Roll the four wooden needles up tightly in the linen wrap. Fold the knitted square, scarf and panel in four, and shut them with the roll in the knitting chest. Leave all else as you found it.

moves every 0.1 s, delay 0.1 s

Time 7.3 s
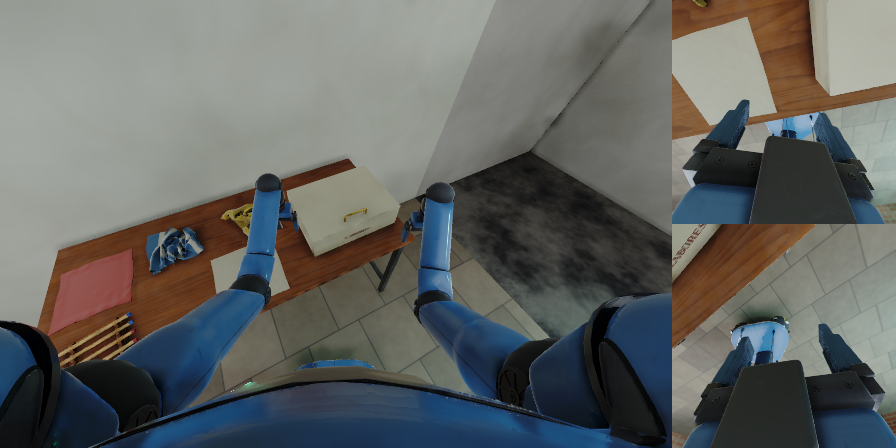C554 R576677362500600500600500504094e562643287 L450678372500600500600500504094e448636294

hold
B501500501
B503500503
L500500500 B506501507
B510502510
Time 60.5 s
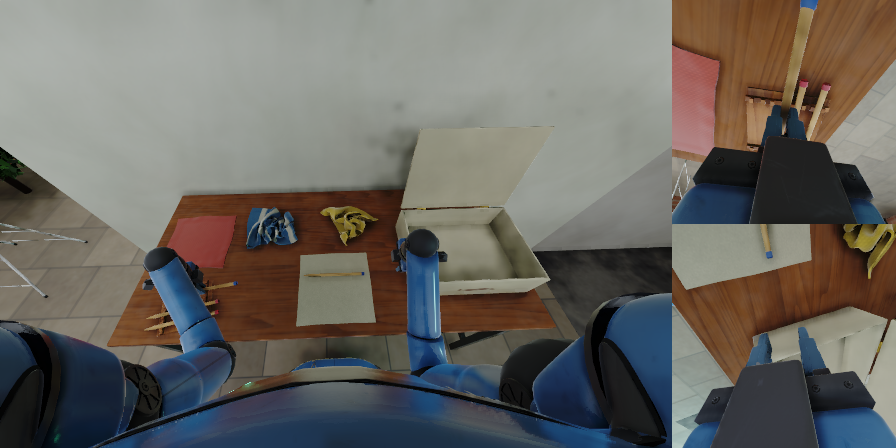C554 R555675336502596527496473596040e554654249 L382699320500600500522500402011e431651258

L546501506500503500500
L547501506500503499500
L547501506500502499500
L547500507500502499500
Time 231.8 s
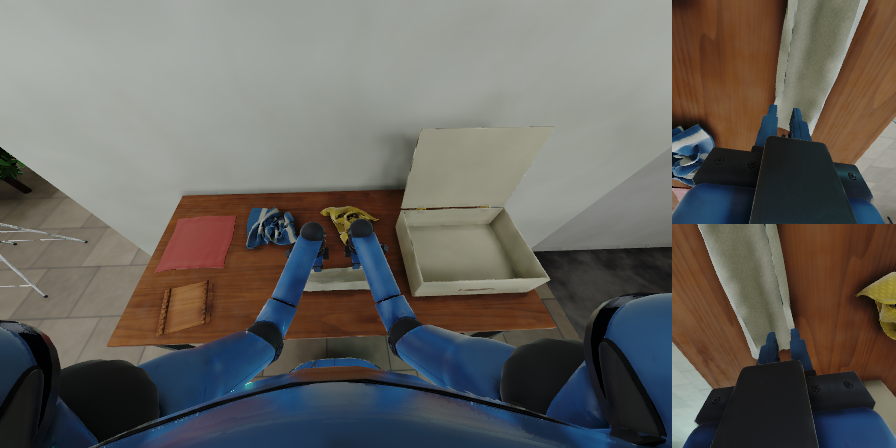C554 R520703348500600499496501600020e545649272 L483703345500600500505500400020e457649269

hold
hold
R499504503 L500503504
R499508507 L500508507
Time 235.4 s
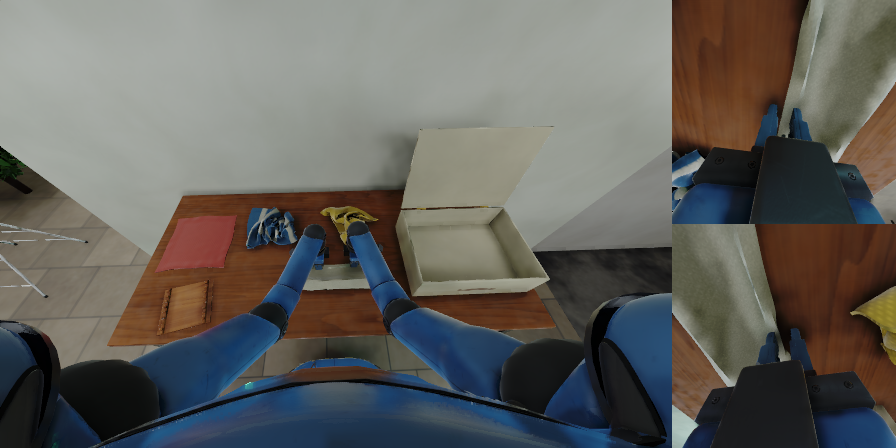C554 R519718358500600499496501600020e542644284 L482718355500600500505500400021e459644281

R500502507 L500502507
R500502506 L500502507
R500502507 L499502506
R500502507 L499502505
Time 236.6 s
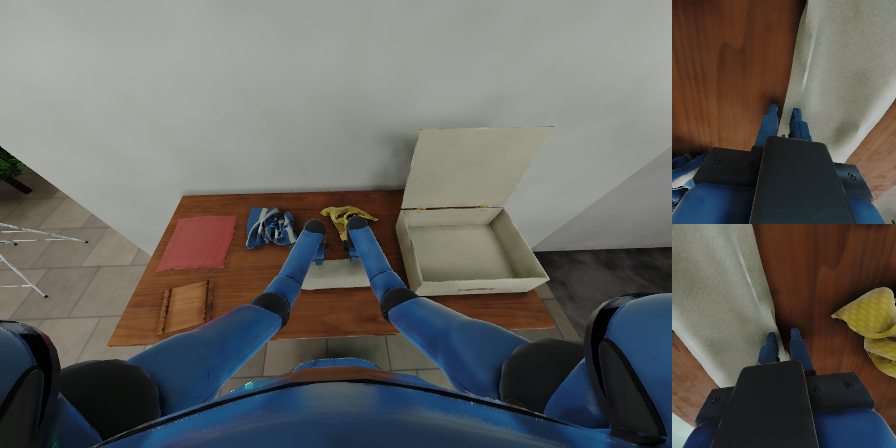C554 R519718363500600500496500600020e541642289 L482718360500600500505500400021e460641285

hold
hold
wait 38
R500503501
L500503502
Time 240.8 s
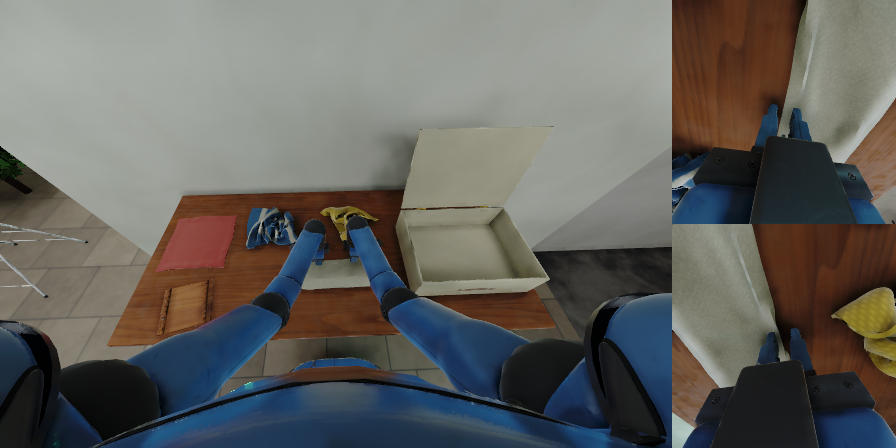C554 R519718364500600500496500600020e541641289 L482718360500600500505500400020e460641285

R500502502 L500503503
R500502504 L499502504
R500502505 L499502505
R500503505 L500502505
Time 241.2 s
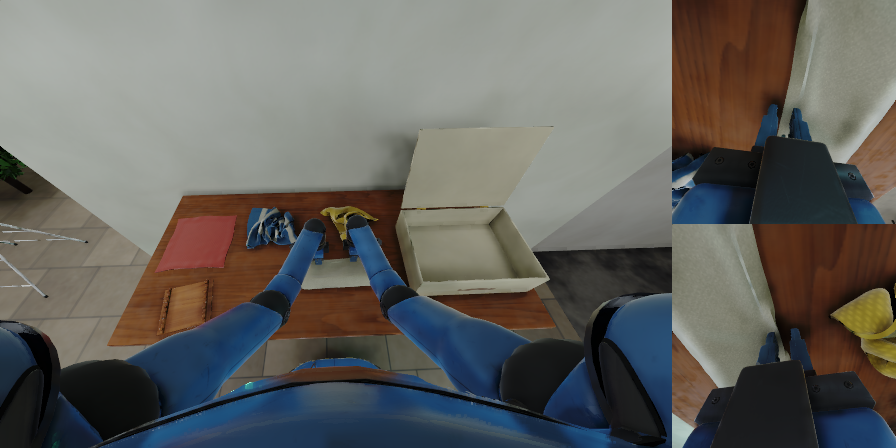C554 R519718365500600500496500600020e541641291 L482718361500600500505500400021e460640287

R500503505 L500502504
R500502504 L500502504
R501502503
L499502502
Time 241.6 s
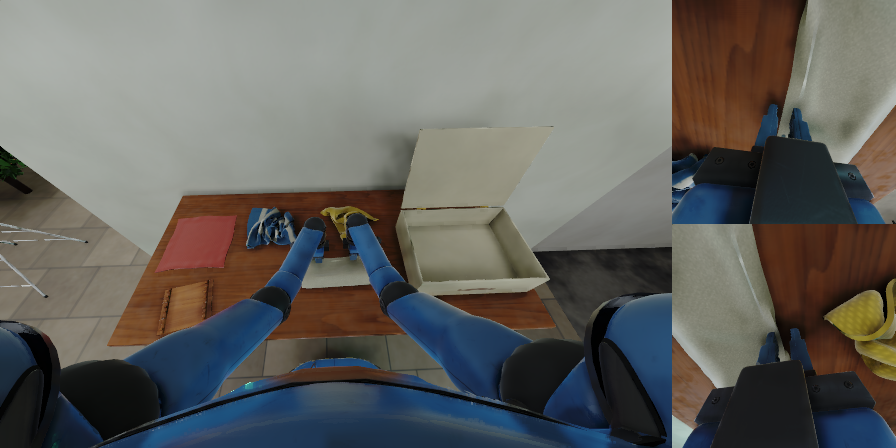C554 R519718366500600500496500600020e540640292 L482718363500600500505500400021e461639288

hold
hold
L500501500
hold
hold
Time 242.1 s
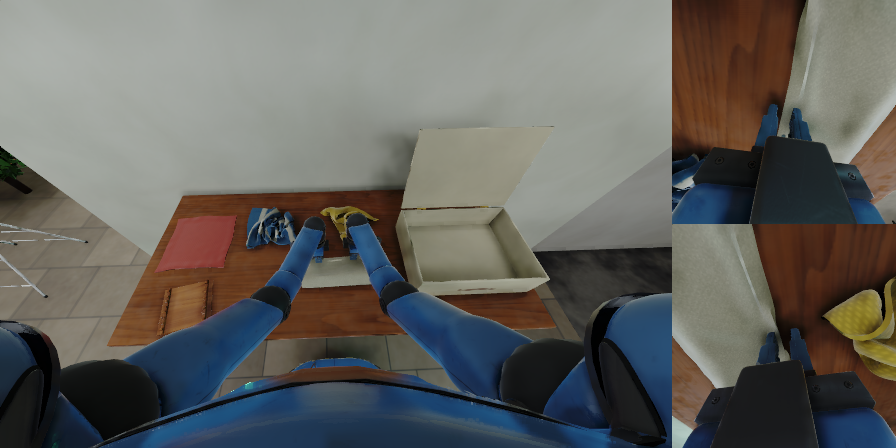C554 R519718366500600500496500600020e540639292 L482718363500600500505500400020e461639288

hold
hold
R500497499 L500496500
R500491498501500500503 L500491499500500500503
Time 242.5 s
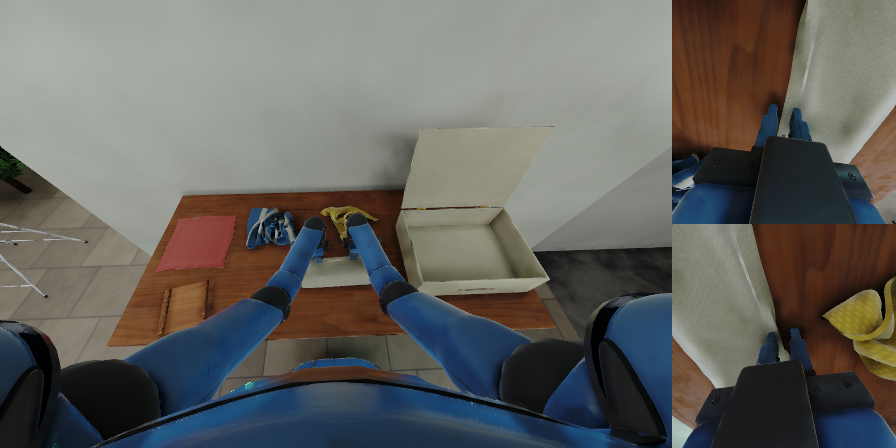C554 R519718366500600500496500600020e540639292 L482718363500600500505500400020e461639288

R500483498 L500484498
R501479495500500500512 L500479495500500500511
R501479487 L500479488
R501484478499500499514 L501482481500500500511
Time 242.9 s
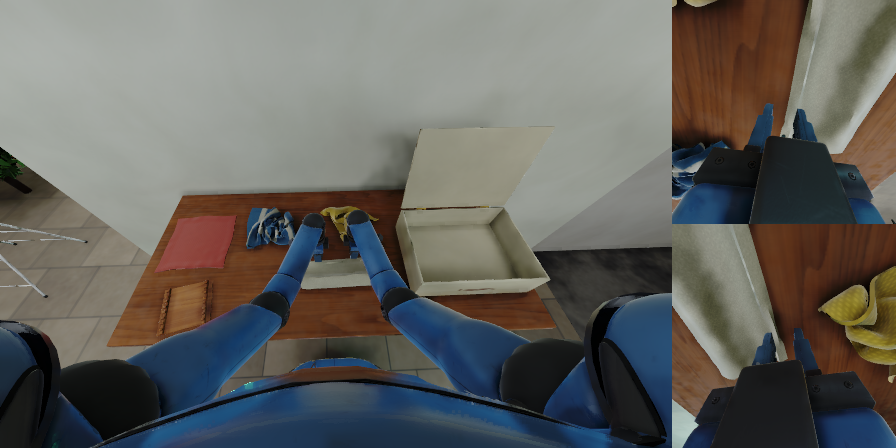C554 R519710364499600500496500600032e541642288 L482710361500600500505500400031e460641285

R501490473 L501490475
R501497471500500500510 L501497472500500500510
R501500469 L501500470
R501500469500500500511 L501500470499500500511
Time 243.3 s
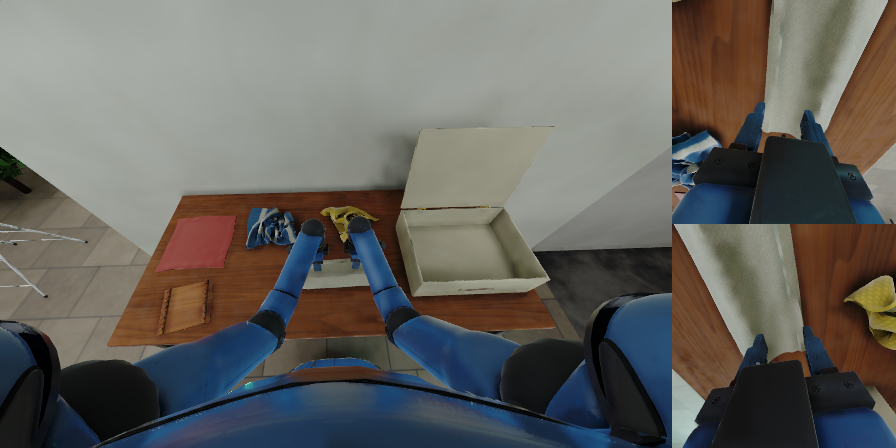C554 R520707351500600500496500600052e544649274 L482707348500600501505501400052e457648272

R501501469 L501501471
R501504471 L502504473
R501511479 L501511480
R501517488 L500517489
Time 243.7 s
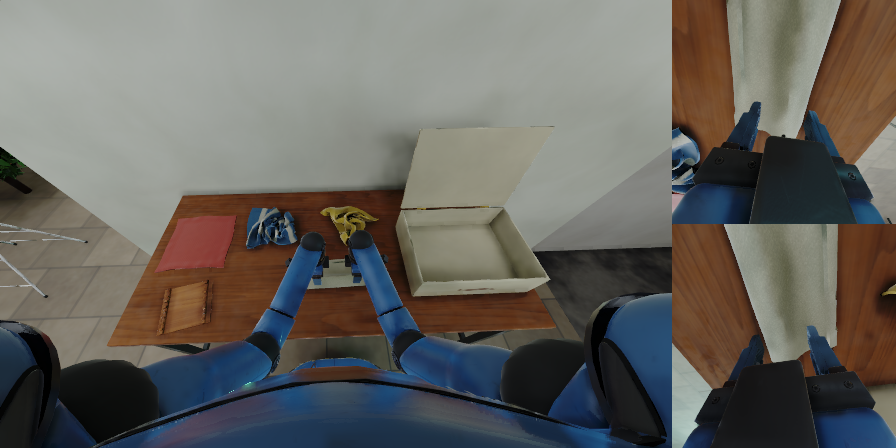C554 R520709339500600501496499600063e547652264 L483709337500600500505500400064e455651262

R500517495 L500517496
R500514499499500500503 L500514500500501500503
R500510501 L500510500
R500507500 L500507500
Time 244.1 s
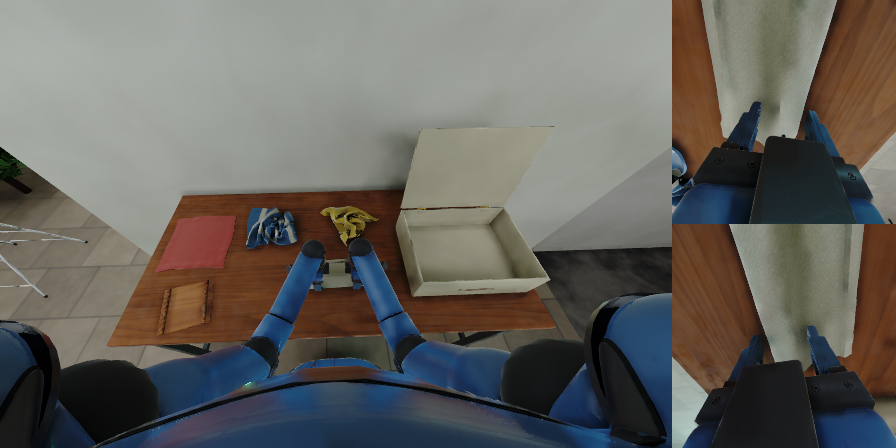C554 R520715338500600500496500600063e547652263 L483715336500600500504500400067e455651261

R500505499 L500506499
R500504499 L500504500
R500504500 L500503500
L500502500
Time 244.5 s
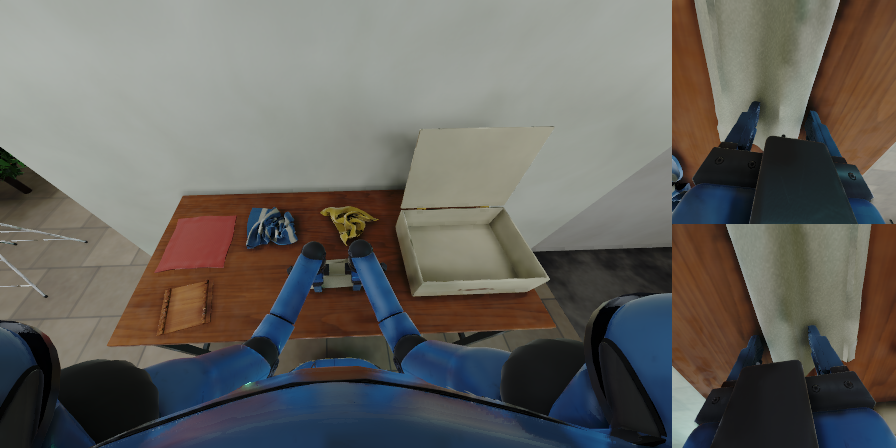C554 R520717338500600500496500600066e547652263 L483717336500600500504500400067e455651262

R500501500 L500502500
R500501500
hold
hold
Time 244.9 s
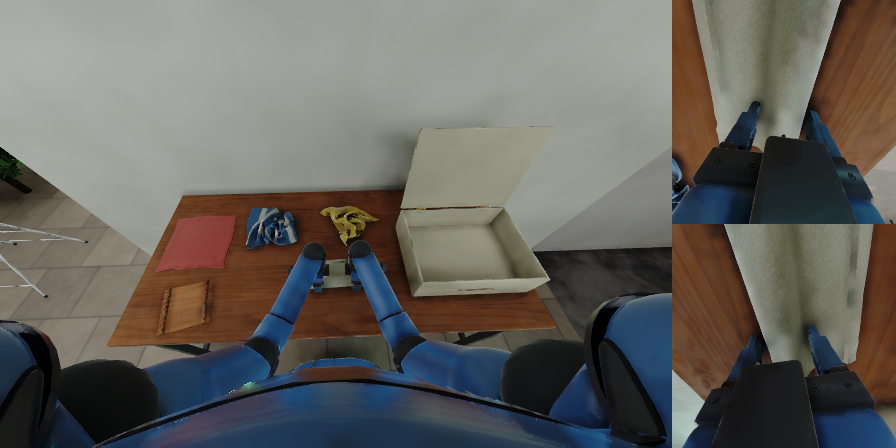C554 R520718338500600500496500600066e547652263 L483718336500600500504500400067e455651261

hold
hold
hold
hold
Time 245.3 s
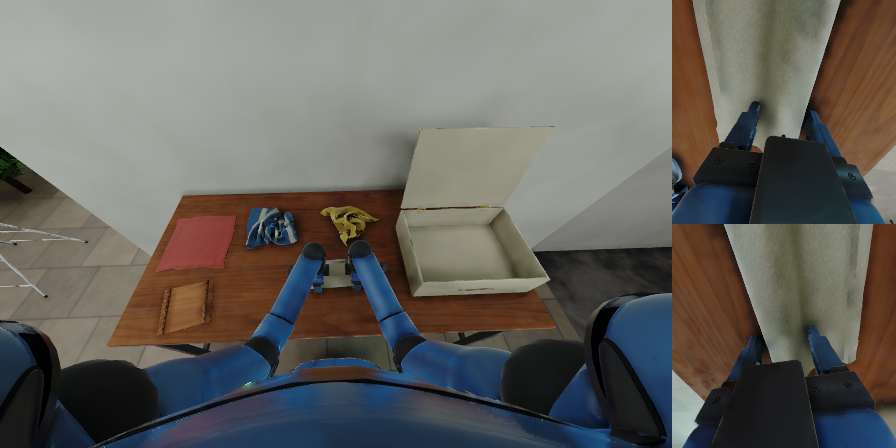C554 R520718338500600500496500600066e547652263 L483718336500600500504500400067e455651261

hold
hold
hold
hold
hold
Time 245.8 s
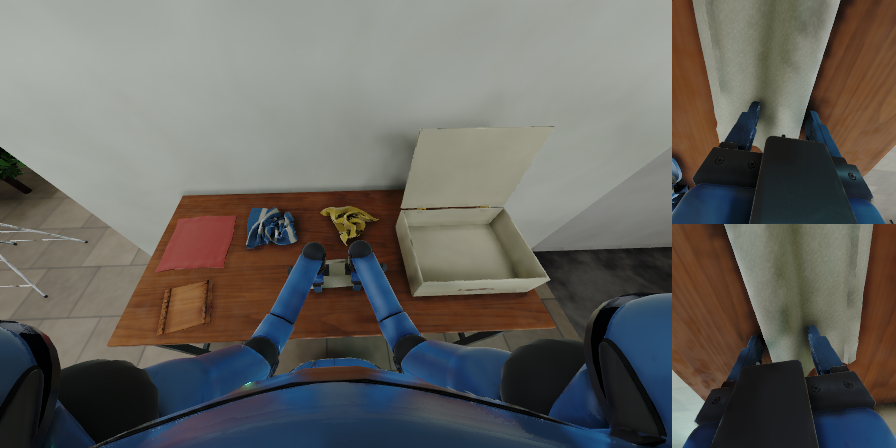C554 R520718338500600500496500600066e547652263 L483718336500600500504500400067e455651261

hold
hold
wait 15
R500499500500500500496 L500499500500500500496
hold
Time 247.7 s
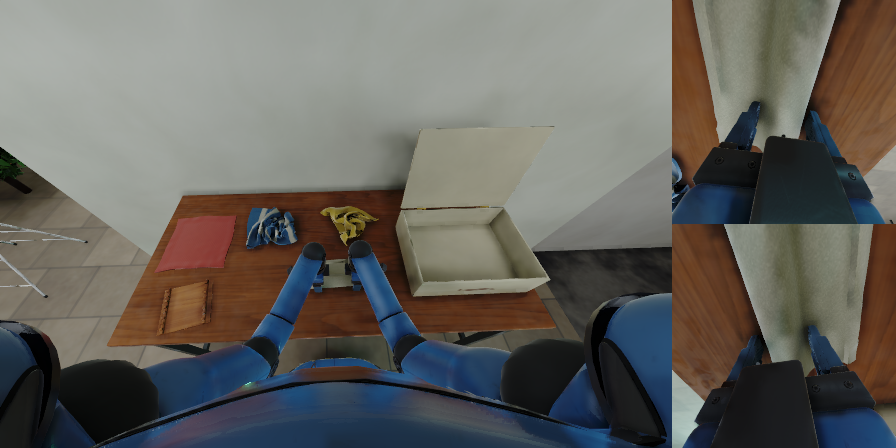C554 R520718338500600500496500600066e547652263 L483718336500600500504500400067e455651261

R500499500500500500494 L500499500500500500494
R500499500500500500496
hold
R500500500500500500496 L500500500500500500494
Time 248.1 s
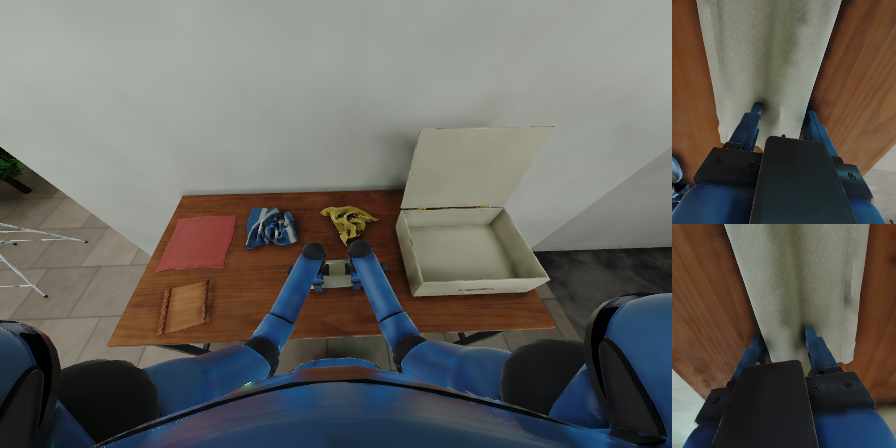C554 R520718338500600500496500600058e547652263 L483717336500600500504500400061e455651261

hold
L500500500500500500497
hold
hold
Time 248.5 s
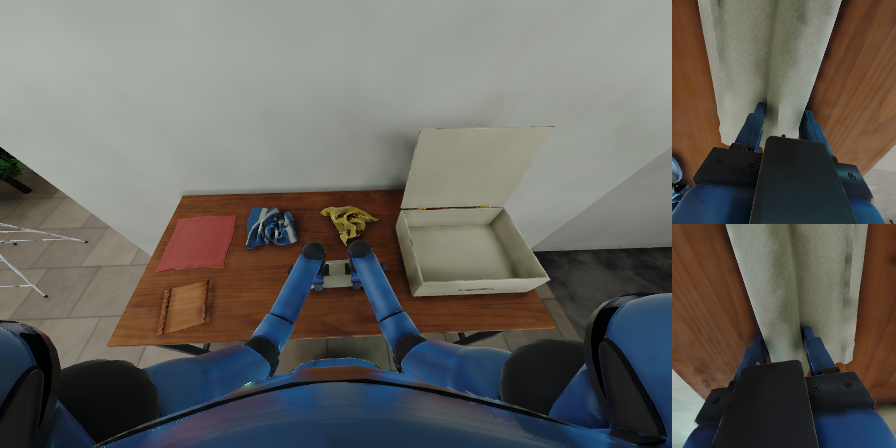C554 R520718338500600500496500600054e547652263 L483718336500600500504500400052e455651261

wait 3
L500499499500500500503
hold
hold
L500500500
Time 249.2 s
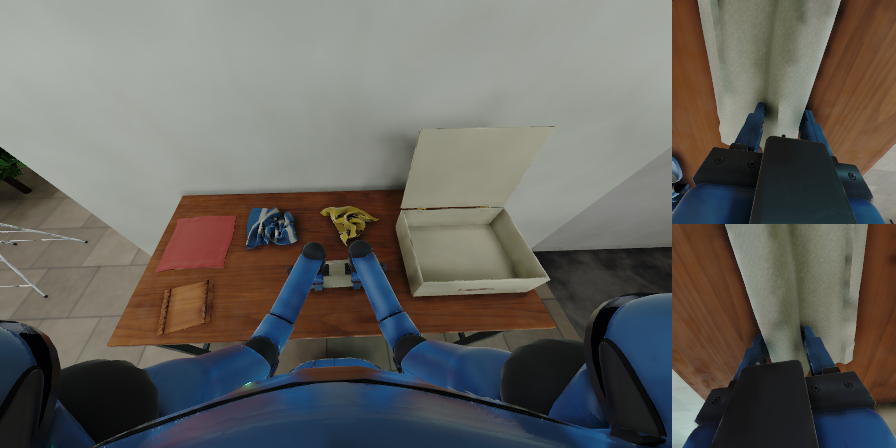C554 R520718338500600500496500600054e547652263 L483717336500600500504500400052e455651261

hold
L500500500500500500497
hold
hold
